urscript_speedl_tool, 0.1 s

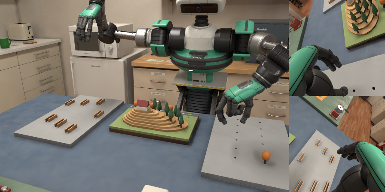R -216 129 1084, -1 100 0, -36 0 -93, 96, tips 15 -12 123, 21 106 124, 4 106 125, -13 107 122, -28 104 102. L 270 340 696, -1 100 2, 100 1 -5, 42, tips 15 -19 124, 24 -75 125, 6 -76 125, -10 -40 66, -22 -39 60. Base. Camera 453, -1 35 94, 100 2 0

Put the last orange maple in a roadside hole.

speedl(in_tool([0.000, 0.000, 0.000, 0.00, 0.00, 0.00]), a=5) # right
rq_move(0) # right
set_thumb([0.000, 0.000, 0.000]) # right
set_index([0.000, 0.000, 0.000]) # right
set_middle([0.000, 0.000, 0.000]) # right
set_ring([0.000, 0.000, 0.000]) # right
set_little([0.000, 0.000, 0.000]) # right
speedl(in_tool([-0.190, 0.143, 0.004, 0.03, -0.01, -0.26]), a=5) # left
rq_move(143) # left
set_thumb([0.000, 0.000, 0.000]) # left
set_index([0.000, 0.000, 0.000]) # left
set_middle([0.000, 0.000, 0.000]) # left
set_ring([0.000, 0.000, 0.000]) # left
set_little([0.000, 0.000, 0.000]) # left
set_base([0.000, 0.000, 0.00])
